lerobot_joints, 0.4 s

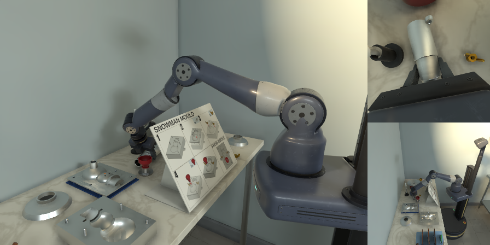R joints 15 79 46 -36 58 -73, 628 -268 21, -10 -50 -86, -98 19 0, 48. Torso joints 581. Base. Camera 256 715 504, 19 -94 -29, -98 -20 0
{"j1.pos": 14.9, "j2.pos": 79.4, "j3.pos": 46.0, "j4.pos": -36.5, "j5.pos": 58.2, "j6.pos": -73.5, "grip.pos": 43, "t1.pos": 581.3, "forward.pos": 0.0, "left.pos": 0.0, "turn_left.pos": 0.0}

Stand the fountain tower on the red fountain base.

{"j1.pos": 14.8, "j2.pos": 77.7, "j3.pos": 47.4, "j4.pos": -36.7, "j5.pos": 58.3, "j6.pos": -73.2, "grip.pos": 34, "t1.pos": 581.4, "forward.pos": -0.1, "left.pos": 0.1, "turn_left.pos": 0.0}
